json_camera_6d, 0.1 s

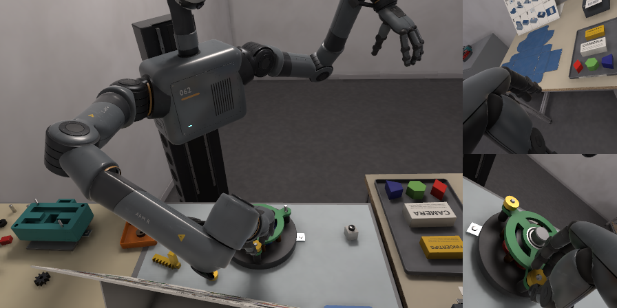R 51 200 718, 12 81 58, 39 -57 72, 18, tips 13 30 122, 25 63 124, 6 64 124, -14 43 56. L 477 -292 956, 12 80 58, -53 -45 72, 96, tips 17 13 122, 29 -106 123, 6 -107 125, -18 -107 121. Base. Camera 663, -12 -80 -58
{"right": {"position": [0.051, 0.200, 0.718], "rotation": [-0.912, -0.135, 0.388, 0.391, -0.573, 0.720], "gripper": 0.018, "thumb": [0.013, 0.030, 0.122], "index": [0.025, 0.063, 0.124], "middle": [0.006, 0.064, 0.124], "ring": [-0.014, 0.043, 0.056]}, "left": {"position": [0.477, -0.292, 0.956], "rotation": [-0.840, 0.395, -0.372, -0.530, -0.447, 0.721], "gripper": 0.096, "thumb": [0.017, 0.013, 0.122], "index": [0.029, -0.106, 0.123], "middle": [0.006, -0.107, 0.125], "ring": [-0.018, -0.107, 0.121]}, "base": [0.000, 0.000, 0.000]}

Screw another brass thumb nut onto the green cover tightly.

{"right": {"position": [0.053, 0.200, 0.717], "rotation": [-0.898, -0.148, 0.413, 0.419, -0.571, 0.706], "gripper": 0.003, "thumb": [0.021, 0.052, 0.115], "index": [0.024, 0.053, 0.121], "middle": [0.006, 0.056, 0.120], "ring": [-0.013, 0.043, 0.056]}, "left": {"position": [0.480, -0.291, 0.957], "rotation": [-0.840, 0.394, -0.373, -0.530, -0.447, 0.720], "gripper": 0.096, "thumb": [0.017, 0.013, 0.122], "index": [0.029, -0.106, 0.123], "middle": [0.006, -0.107, 0.125], "ring": [-0.018, -0.107, 0.121]}, "base": [0.000, 0.000, 0.000]}
